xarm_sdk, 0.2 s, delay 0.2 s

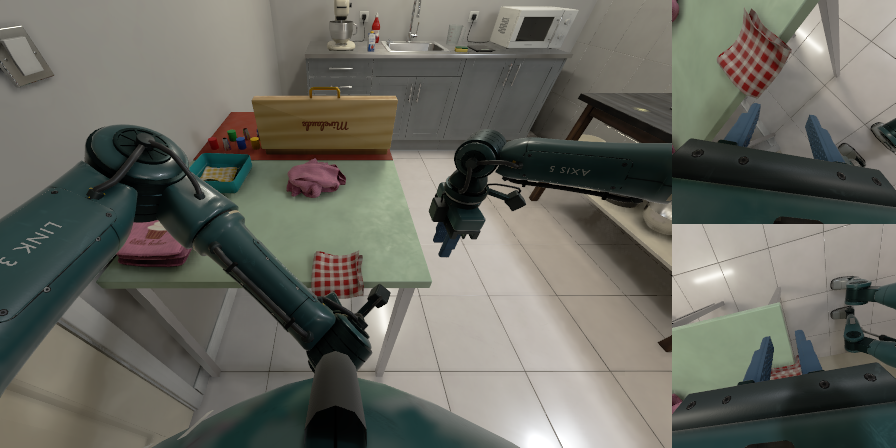R 482 -223 942, 0 1 -100, -100 0 0, 30. L 356 -2 860, 58 1 -82, -72 -47 -51, 62. Base. Head 0 43. Camera 112 0 1347, 73 0 -68, 0 -100 0
right.set_servo_cartesian([481.6, -223.3, 942.0, 179.9, 0.4, -90.0])
right.set_gripper_position(235)
left.set_servo_cartesian([356.2, -2.3, 860.4, -147.9, -15.6, -66.2])
left.set_gripper_position(477)
base.move(0.0, 0.0, 0.0)
head.move(-0.1, 43.1)

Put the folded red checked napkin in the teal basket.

right.set_servo_cartesian([481.7, -223.5, 941.8, 179.9, 0.5, -90.0])
left.set_servo_cartesian([375.2, -3.3, 846.5, -133.5, -12.9, -75.0])
base.move(0.3, 0.0, 0.0)
